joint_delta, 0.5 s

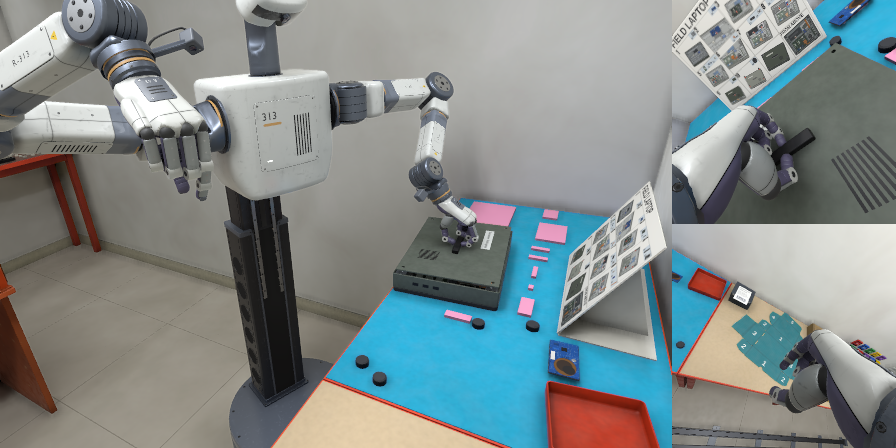R joints 147 77 -116 117 96 -79 29, 461 -339 456, 0 0 -100, 98 18 0, 15, tips 15 25 125, 15 68 125, 6 43 74, -10 41 66, -22 39 60. L joints 92 93 -140 136 7 -60 103, 337 387 67, 1 0 -100, -91 -42 -1, 5, tips 19 -32 107, 19 -60 109, 6 -45 63, -10 -43 56, -22 -42 51. Torso joints 752. Base. Camera 991 -495 628, -74 53 -41, 60 80 -5

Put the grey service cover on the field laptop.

R500501500501500500500499t500501500i500500500m500500500r500500500l500500500 L485478488485473505537495t501484491i502517489m500500500r500500500l501500500 B500500500
